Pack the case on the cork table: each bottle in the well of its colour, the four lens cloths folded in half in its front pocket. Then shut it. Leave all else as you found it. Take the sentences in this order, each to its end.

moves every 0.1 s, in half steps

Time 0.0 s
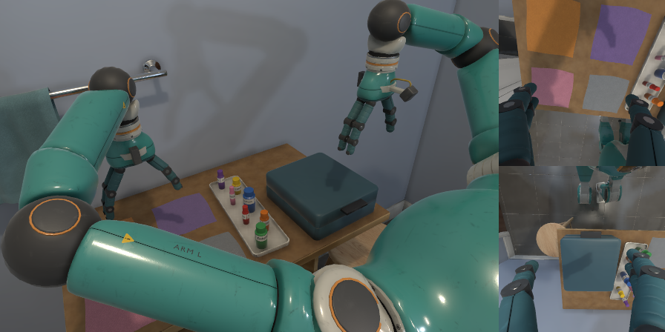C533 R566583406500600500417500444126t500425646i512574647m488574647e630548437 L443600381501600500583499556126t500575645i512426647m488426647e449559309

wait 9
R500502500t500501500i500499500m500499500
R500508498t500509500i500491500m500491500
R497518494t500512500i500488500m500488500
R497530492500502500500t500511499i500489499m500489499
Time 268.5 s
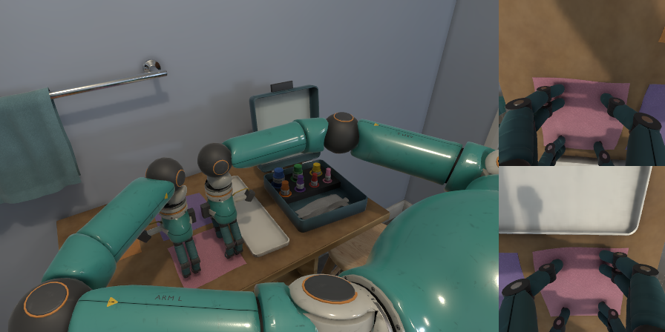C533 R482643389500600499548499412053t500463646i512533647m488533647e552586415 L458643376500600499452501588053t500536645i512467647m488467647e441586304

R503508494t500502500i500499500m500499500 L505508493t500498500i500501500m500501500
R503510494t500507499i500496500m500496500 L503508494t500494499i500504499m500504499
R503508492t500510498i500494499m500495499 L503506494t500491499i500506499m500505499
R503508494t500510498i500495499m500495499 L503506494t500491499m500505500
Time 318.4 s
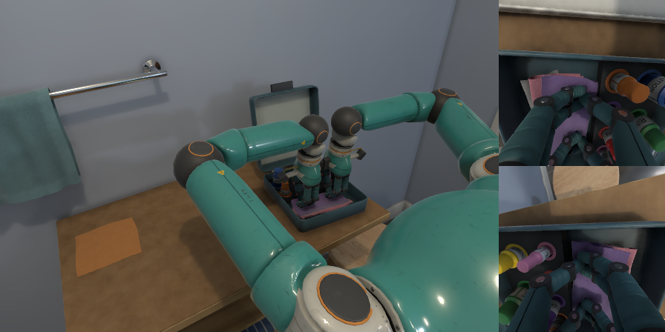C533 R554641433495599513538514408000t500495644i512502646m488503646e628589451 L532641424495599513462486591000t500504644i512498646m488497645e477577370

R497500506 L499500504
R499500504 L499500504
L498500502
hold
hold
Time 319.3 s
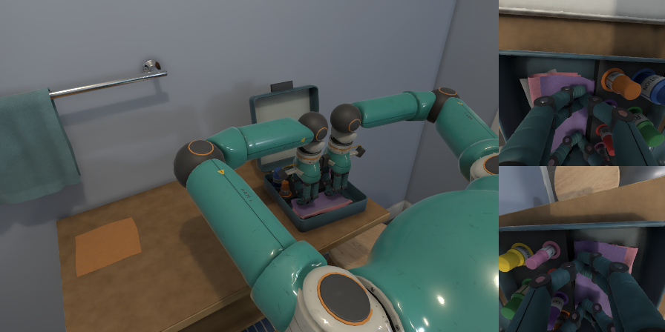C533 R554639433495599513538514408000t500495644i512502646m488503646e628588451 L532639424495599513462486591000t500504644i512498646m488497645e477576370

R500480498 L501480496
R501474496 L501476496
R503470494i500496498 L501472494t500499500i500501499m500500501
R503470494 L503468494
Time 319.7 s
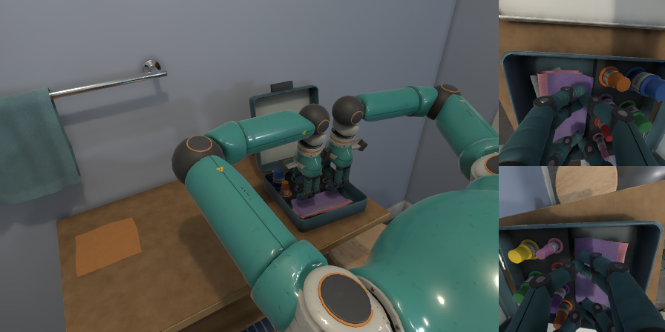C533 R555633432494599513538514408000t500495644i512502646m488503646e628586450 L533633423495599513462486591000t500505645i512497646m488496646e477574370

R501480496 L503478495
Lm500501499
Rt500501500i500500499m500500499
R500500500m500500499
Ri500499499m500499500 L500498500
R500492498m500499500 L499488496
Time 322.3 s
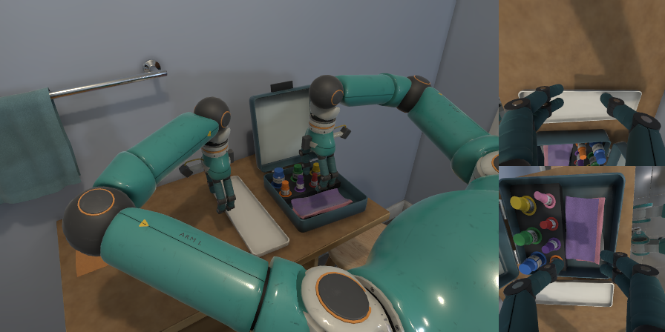C533 R539618419497600508542508410053t500464646i512534647m488535647e604578448 L476621404494599512456486589054t500536646i512465647m488465647e448572330

R472504484498498498500 L430510491500498502500
R472506486498498498500 L432512491
R472504486 L430512491
R472504486498498500500e470496490 L430510491500498500500
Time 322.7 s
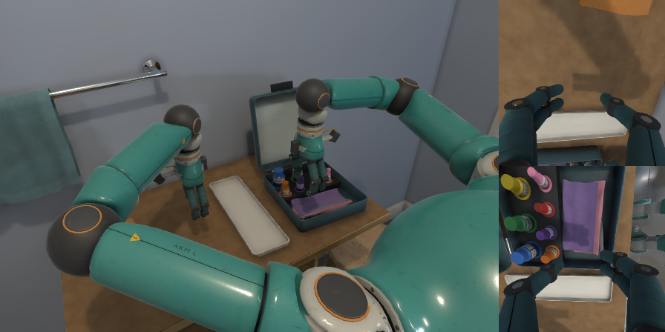C533 R532619415498600506543506410053t500464646i512534647m488535647e597579447 L460624403494599512456486589054t500536646i512465647m488465647e446574324

R472504486496498501500e472496490 L432510493
R472504486496498499500 L430512493
R472506486 L430514491
R470504486498498500500 L430510491500498502500
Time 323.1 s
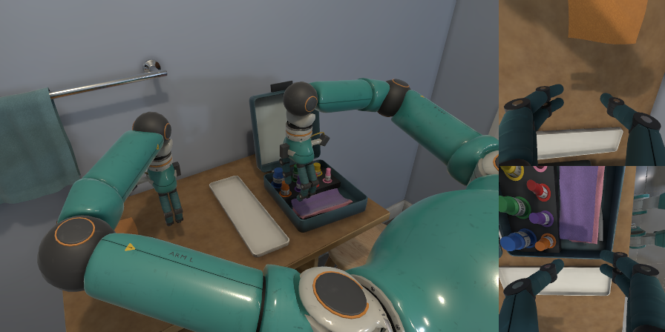C533 R526620412499600504544504410053t500464646i512535647m488535647e591578444 L445626401494599512455486588054t500536646i512465647m488465647e444576320

R472504486498498500500 L432510491
R472504486498498498500 L430512491500498500500
R472504486498498498500 L432516493500498500500
R472504486498498498500 L437524495
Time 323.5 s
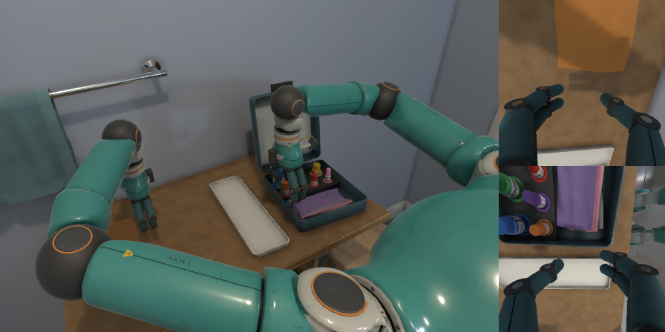C533 R519621409500600502546502411053t500464646i512535647m488535647e584579442 L429629399494599512454486588054t500536646i512465647m488465647e444578319

R472504488498498500500 L445532494
R474504487498498500500 L453538494
R478504487 L463538497
R483502490498500500500 L474532500
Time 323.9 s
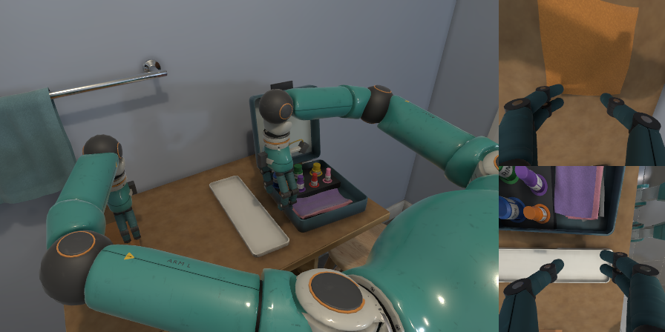C533 R514622406500600500547500412053t500464646i512535647m488535647e579580439 L419636399494599512454486588054t500536646i512465647m488465647e443582320

R487502494 L480524499
L490512499
R498500500500498500500
hold
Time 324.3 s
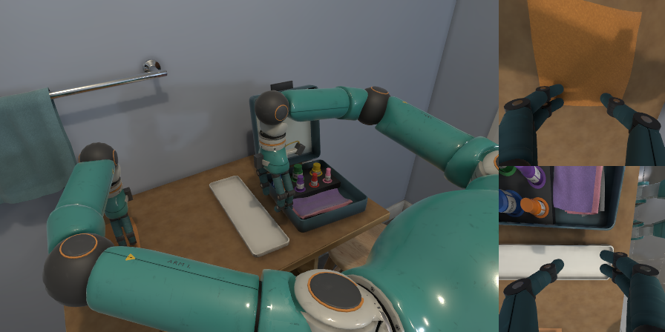C533 R512622405500600500547499412053t500464646i512535647m488535647e577580438 L416640398494599512454486587054t500536646i512465647m488465647e443583321

L500500500
hold
L500502500
L500504500
L500504500
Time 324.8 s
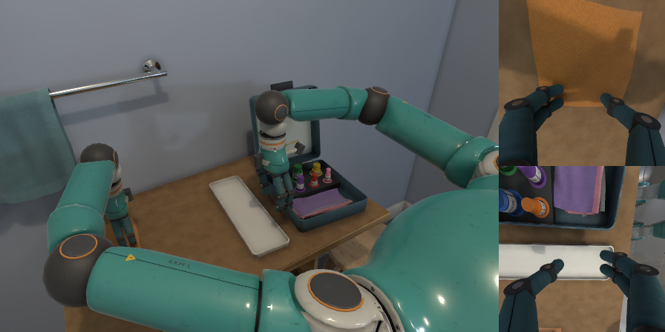C533 R512622405500600500548499412053t500464646i512535647m488535647e577580438 L416640398493599512454486587054t500536646i512465647m488465647e443583321

L500504500
L500504502
L500504502
L500504500
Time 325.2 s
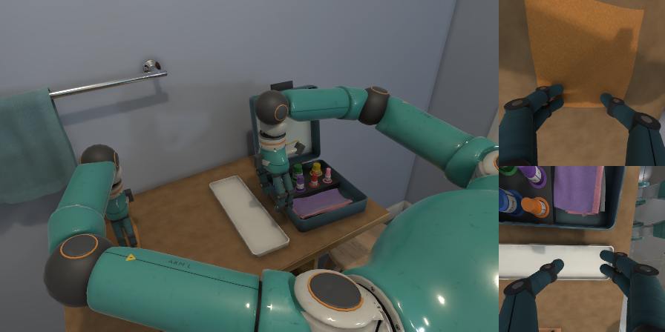C533 R512622405500600500548499412053t500464646i512535647m488535647e577580438 L416641399493599512454486587054t500536646i512465647m488465647e443584321

L500506500
L500506500
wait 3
L504504499
L508504499i500499500
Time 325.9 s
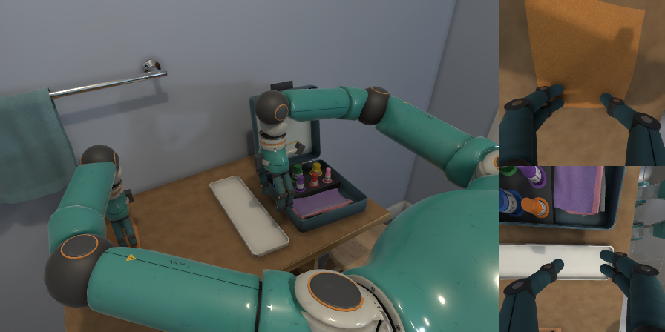C533 R512622405500600500548499412053t500464646i512535647m488535647e577580438 L416641399493599512454486587054t500536646i512466646m488466646e443584321

L512506498m500499500
L518506498
L524504497m500497500
L527506494i500497501
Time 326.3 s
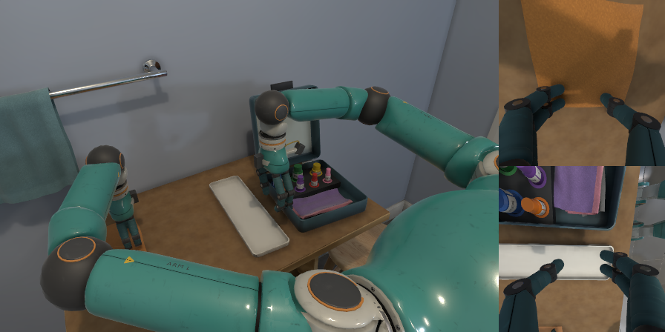C533 R512622405500600500548499412053t500464646i512535647m488535647e577580438 L420641398493599512454486588053t500536646i512466646m488467646e443584319

L527506494m500496501
L529506494
L529508494i500496501m500496501
L529508494
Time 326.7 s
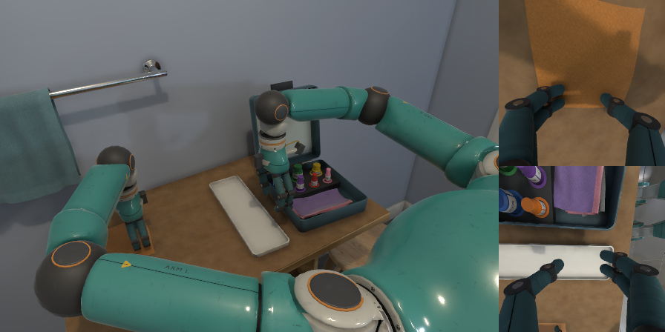C533 R512622405500600500548499412053t500464646i512535647m488535647e577580438 L425641397493599512454486587052t500536646i512467646m488467646e442583317

L529508494i500495501m500495501
L531508494
L531508494i500494501m500494501
L529508494
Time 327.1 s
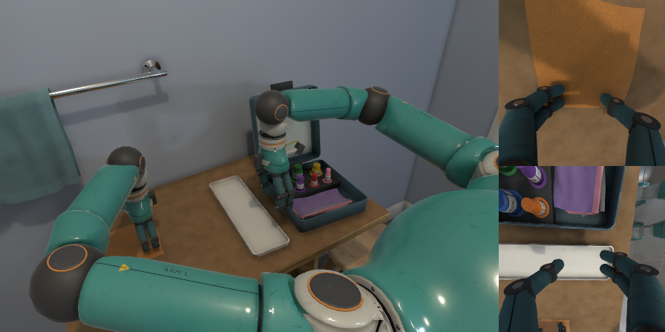C533 R512622405500600500548499412053t500464646i512535647m488535647e577580438 L431641396493599512454486588052t500536646i512467646m488467646e442582315

L529508494
L529508494i500493501m500494501
L531508494m500493502
L531508494
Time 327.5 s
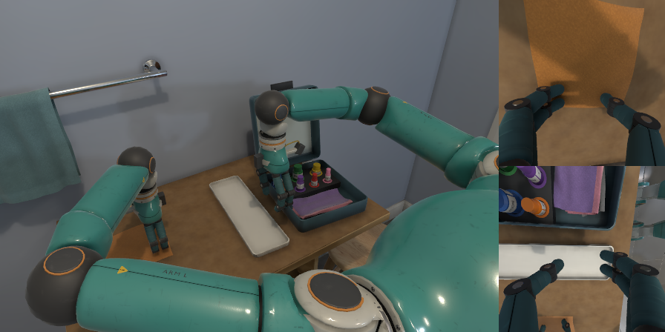C533 R512622405500600500548499412053t500464646i512535647m488535647e577580438 L437641395493599512454486588053t500536646i512466646m488466646e442582313

L531508494
L529508494i500494501m500493501
L529508494
L531508494m500492501
